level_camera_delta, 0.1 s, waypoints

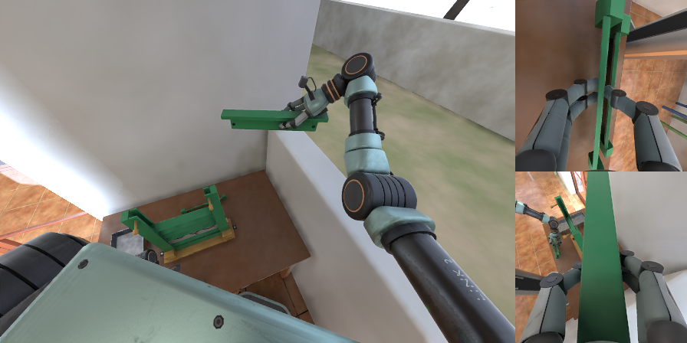R 84 331 489, -75 66 7, 8 -1 100, 14, tips 0 -15 145, 12 16 146, -12 16 145. L -360 935 81, 33 89 -33, 34 -43 -83, 2, tips 0 10 145, 12 -9 146, -12 -9 146. Base. Head 17 50. Camera 980, 0 77 64, 100 0 0

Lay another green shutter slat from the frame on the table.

R501500500500500500486t500518492i500482491m500485494 L499526500500500501498t500480490i500514493m500517492 B500499500 E496501
